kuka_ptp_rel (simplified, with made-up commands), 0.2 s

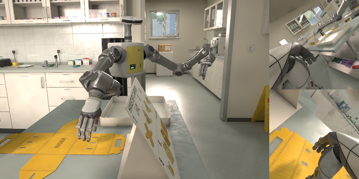R joints 25 65 -3 61 27 -75 46, 542 -861 866, -11 -9 -99, 44 -90 3, 79, tips 11 4 134, 25 98 135, 6 99 135, -11 99 131. L joints 30 51 -1 102 112 -82 -47, 592 268 948, 6 -47 -88, -11 88 -47, 69, tips 12 -8 134, 25 -93 135, 6 -94 135, -11 -94 131. Torso joints 647. Base. Camera 1183 -1398 1236, -59 77 -22, 80 61 -2

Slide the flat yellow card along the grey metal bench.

R: PTP_REL {A1 -0.52, A2 -1.05, A3 -0.34, A4 -1.02, A5 -0.72, A6 1.72, A7 0.49}
R: GRIP(79.0)
L: PTP_REL {A1 -0.05, A2 0.03, A3 0.06, A4 0.09, A5 0.04, A6 0.01, A7 0.03}
L: GRIP(69.2)
